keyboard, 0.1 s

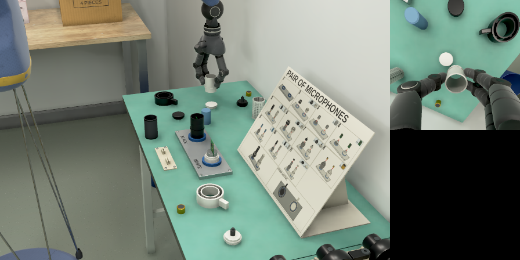R 58 686 1631, 0 100 1, -69 -1 73, 35, tips 0 -29 176, 15 28 178, -15 28 178. Base. Camera 1576, 0 48 88, 100 0 0

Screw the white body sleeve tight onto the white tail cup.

> a2 r7 s22 q9 x15
